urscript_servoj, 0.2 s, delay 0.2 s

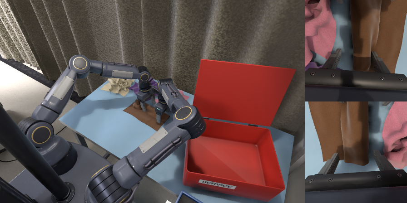R joints 15 60 45 79 -62 72 -44, 559 -119 29, 0 1 -100, 100 -2 0, 84. L joints 0 69 36 63 -47 67 -58, 586 -4 15, -3 -17 -98, -99 16 0, 71. Torso joints 515. Base. Camera -66 -451 868, 59 38 -72, 54 -84 0
servoj([0.2694, 1.0559, 0.7869, 1.3724, -1.0742, 1.2610, -0.7758]) # right
rq_move(61) # right
servoj([-0.0011, 1.2050, 0.6276, 1.0925, -0.8218, 1.1718, -1.0145]) # left
rq_move(90) # left
set_torso([0.515])
set_base([0.000, 0.000, 0.0000])

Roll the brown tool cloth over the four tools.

servoj([0.2713, 1.0747, 0.7721, 1.3732, -1.0854, 1.2394, -0.7727]) # right
rq_move(67) # right
servoj([-0.0041, 1.1769, 0.5979, 1.1431, -0.8156, 1.1158, -0.8700]) # left
rq_move(104) # left
